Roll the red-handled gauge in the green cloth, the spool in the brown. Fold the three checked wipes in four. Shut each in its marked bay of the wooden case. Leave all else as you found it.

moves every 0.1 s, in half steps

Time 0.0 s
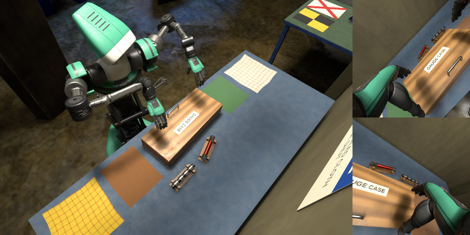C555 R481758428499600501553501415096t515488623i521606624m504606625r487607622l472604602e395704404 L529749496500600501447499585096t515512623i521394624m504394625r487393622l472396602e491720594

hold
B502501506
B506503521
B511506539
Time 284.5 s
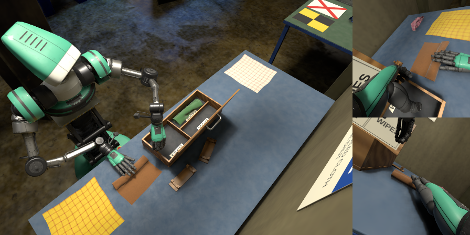C555 R434821383548583473560446441029t556604574i527643597m504653602r482644598l461623585e328774364 L473778404482598513477483596070t515496625i521411625m504411626r487410621l472409608e463751499

R519500485r500501499l499500500e513492497
R519500485
R517500483
R519502482
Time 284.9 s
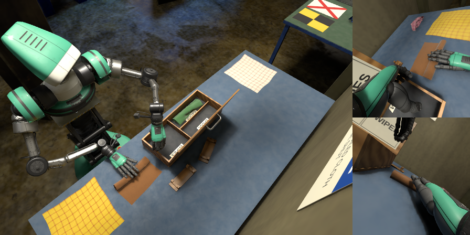C555 R438821380548583473560446441029t556604574i527643597m504653602r482645597l461624584e330773364 L473778404482598513477483596070t515496625i521411625m504411626r487410621l472409608e463751499

R517502483l499498501
R517500483l499498502
R519500485
R519500485
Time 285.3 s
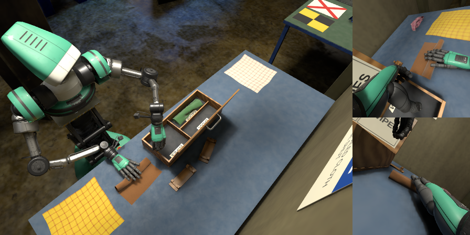C555 R442821376548583473560446441029t556604574i527643597m504653602r482645597l460623585e332772364 L473778404482598513477483596070t515496625i521411625m504411626r487410621l472409608e463751499

R519500485l499499501
R517500483
R517500483e514492499
R517500483
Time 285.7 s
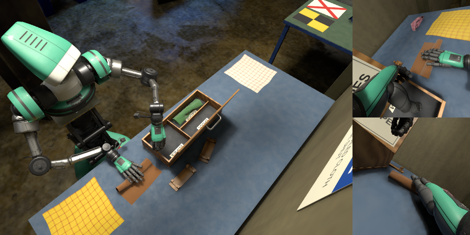C555 R446822373548583473560446441029t556604574i527643597m504653602r482645597l460622585e334772364 L473778404482598513477483596070t515496625i521411625m504411626r487410621l472409608e463751499

R520500484
R519502485
R519502485l500501500
R519502485
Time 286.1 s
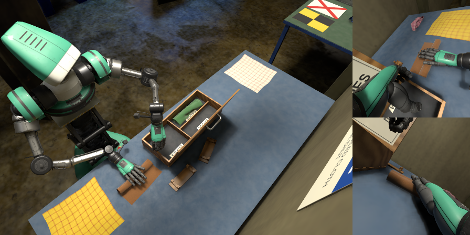C555 R450822370548583473560446441029t556604574i527643597m504653602r482645597l459622585e337771365 L473778404482598513477483596070t515496625i521411625m504411626r487410621l472409608e463751499

R519502482l501500500
R519502485t500499501l501500500
R519504485
R516502487l500499500
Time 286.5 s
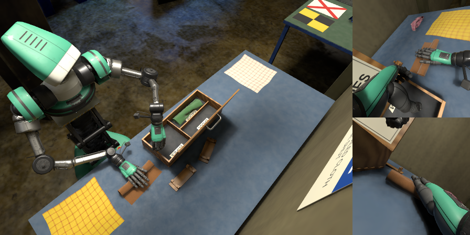C555 R454822366548583473560446441028t554605574i527643597m504653602r482645597l460623585e339771365 L473778404482598513477483596070t515496625i521411625m504411626r487410621l472409608e463751499

R511502491l500499501
Rt502499501
Rt502499501
Rt502499501
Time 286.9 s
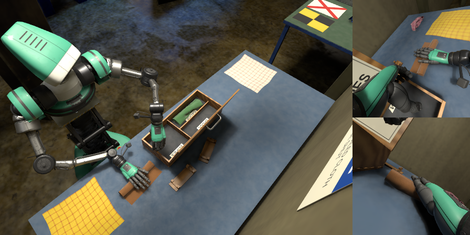C555 R455822365548583473560446441029t556604574i527643597m504653602r482645597l460623586e340770366 L473778404482598513477483596070t515496625i521411625m504411626r487410621l472409608e463751499

hold
Rt501499501
R501496502
R500488500e503492495
R498474501e500486490
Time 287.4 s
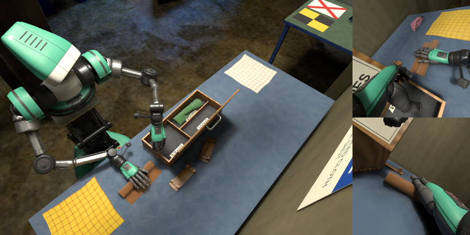C555 R455820365548583473560446441030t556603575i527643597m504653602r482645597l460622586e340770365 L473778404482598513477483596070t515496625i521411625m504411626r487410621l472409608e463751499

R495464504e496484488
R481464515t499501499e487490487
R469476528e478498489
R458488534e475504492
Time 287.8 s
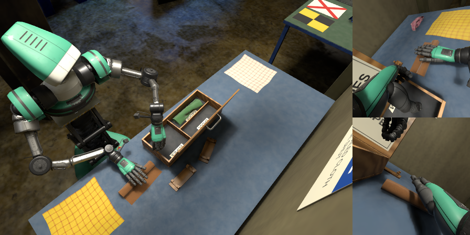C555 R451814369548583473560446441029t556604574i527643597m504653602r482645597l460622586e337768363 L473778404482597513477483596070t515496625i521411625m504411626r487410621l472409608e463751499

R456496538e475506494
R455506536e476510499
R459512535e478512502
R472524523e487514506
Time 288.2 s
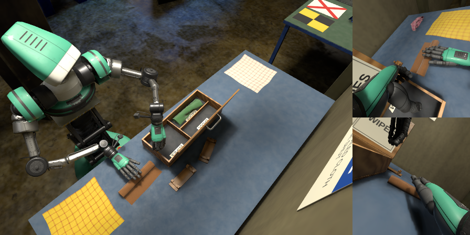C555 R442815376549583473560446441029t555604574i527643597m504653602r482645597l460622586e332770362 L473778404482598513477483596070t515496625i521411625m504411626r487410621l472409608e463751499

R489534512e496514508
R497532503e502510509
R500522500
R500508500
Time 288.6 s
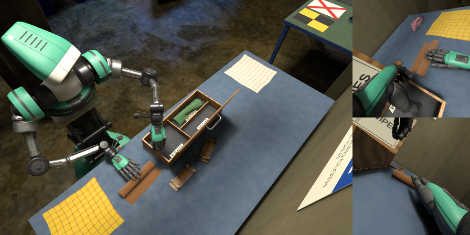C555 R441821377548583473560446441029t555604574i527643597m504653602r482645597l460622586e332772363 L473778404482598513477483596070t515496625i521411625m504411626r487410621l472409608e463751499

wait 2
R500500500r500499501
hold
R505500496r501499501
R508500494
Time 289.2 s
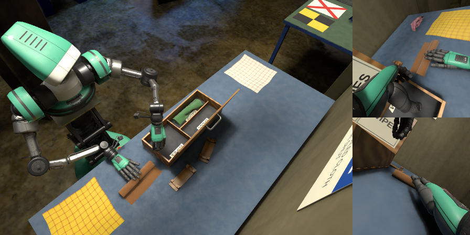C555 R442821376548583473560446441029t555604574i527643597m504653602r482645597l460622586e332772364 L473778404482598513477483596070t515496625i521411625m504411626r487410621l472409608e463751499

R514500489r501499502
R519498485
R519498482r500499501
R520500484r499500500
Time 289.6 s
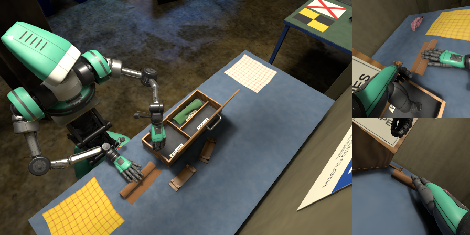C555 R445821374548583473560446441029t555604574i527643597m504653602r483644598l461623585e334772364 L473778404482598513477483596070t515496625i521411625m504411626r487410621l472409608e463751499

R520502484
R520502484l499499501
R519500482
R519500482e514492499
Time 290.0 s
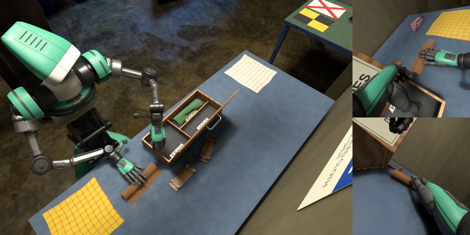C555 R450821370548583472560446441029t555604574i527643597m504653602r482645598l461624584e336771365 L473778404482598513477483596070t515496625i521411625m504411626r487410621l472409608e463751499

R519502482l499498502
R519502482
R519500482l499498503
R519500482l499498503
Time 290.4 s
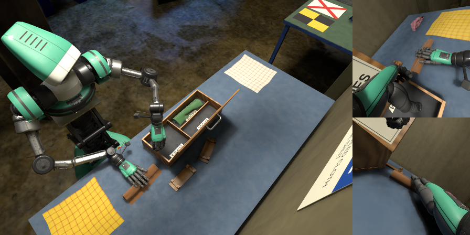C555 R454821366548583472560446441029t555604574i527643597m504653602r482645598l460624584e339770365 L473778404482598513477483596070t515496625i521411625m504411626r487410621l472409608e463751499

R520500484
R520502484l499498501
R519504482l499499501
R520504484
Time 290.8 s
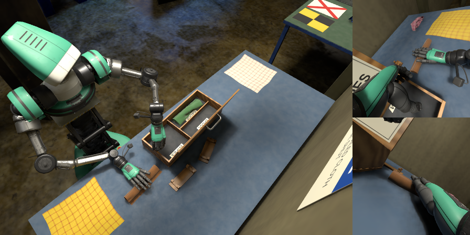C555 R458821363548583472560446441029t555604574i527643597m504653602r482645598l460623585e342770366 L473778404482598513477483596070t515496625i521411625m504411626r487410621l472409608e463751499

R519504485
R519502482l499499499e515492503
R519502482l499499499e518492503
R520502484l499499499
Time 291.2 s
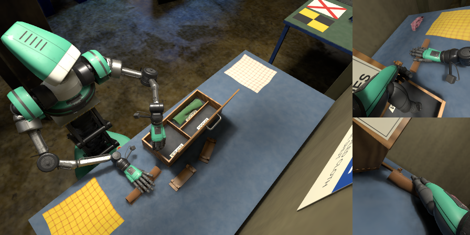C555 R462821360548583472560446441029t555604574i527643597m504653602r482645598l460622586e345768367 L473778404482598513477483596070t515496625i521411625m504411626r487410621l472409608e463751500

R520504484l499500498
R520504484l499501497
R519504482l499502495
R517504483l499503494
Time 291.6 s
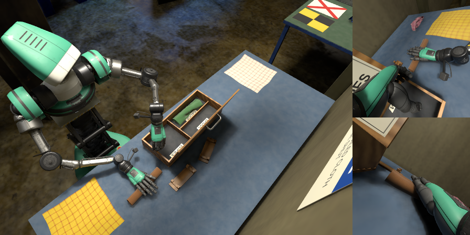C555 R466821356548583472560446441029t555604574i527643597m504653602r482645598l460623585e348768368 L473778404482598513477483596070t515496625i521411625m504411626r487410621l472409608e463751499

R516504487l499503493
R512502490l499504492
Rl499504492
Rt501499501l500500501
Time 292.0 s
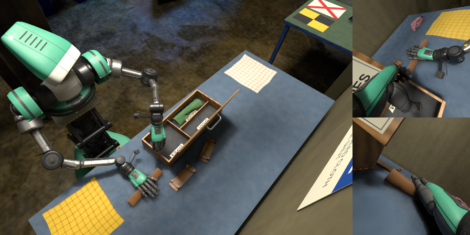C555 R468822354548583473560446441029t555604574i527643597m504653602r482645598l458628577e350768369 L473778404482598513477483596070t515496625i521411625m504411626r487410621l472409608e463751499

Rl502495508
Rl502495508
hold
hold
R500492500 L499500498
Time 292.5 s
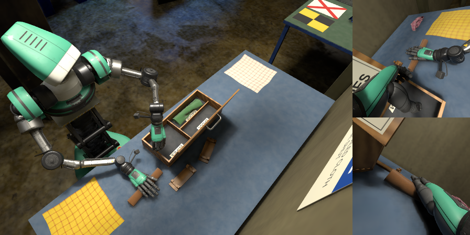C555 R468822354548583473560446441029t556604575i527643597m504653602r482645598l460623585e350768369 L473778404482598513477483596070t515496625i521411625m504411626r487410621l472409608e463751499

R498480501 L499500496499496498500
R497458500e493480482 L498500491499492498500
R489442496e485472471 L496498488497488497500
R469436484503498503500e466466458 L493498482496486498500
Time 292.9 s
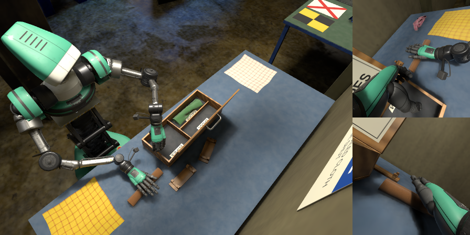C555 R467814354549583473560446441029t556603575i527643597m504653602r482645598l460623585e349764366 L473778402483598512472484595070t515496625i521411625m504411626r487410621l472409608e463751499

R446442472505498506500e444464450 L492500478496484498500
R433450462506496508500 L487502472496482495500
R426456459508496509500 L485502466497484493500
R425462458508496509500 L481504461495484491500e500500474
